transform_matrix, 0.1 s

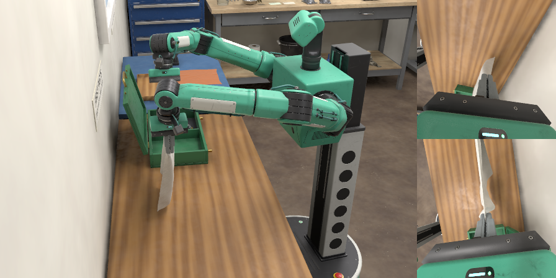R 655 71 352, 4 33 -94, 99 -13 0, 2. L 698 348 315, -2 -19 -98, 100 -5 -1, 2. Base. Camera 912 1648 1064, -22 -85 -48, -97 26 -1
right matrix: 0.119 0.992 0.041 0.655 0.934 -0.125 0.334 0.071 0.337 -0.001 -0.942 0.352; gripper: 0.002
left matrix: 0.047 0.999 -0.019 0.698 0.980 -0.050 -0.193 0.348 -0.194 -0.009 -0.981 0.315; gripper: 0.002
base: 0.000 0.000 0.000

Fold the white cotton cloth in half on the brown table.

right matrix: 0.123 0.991 0.045 0.656 0.934 -0.131 0.334 0.068 0.337 0.001 -0.942 0.353; gripper: 0.000
left matrix: 0.049 0.999 -0.017 0.698 0.982 -0.052 -0.180 0.351 -0.180 -0.007 -0.984 0.315
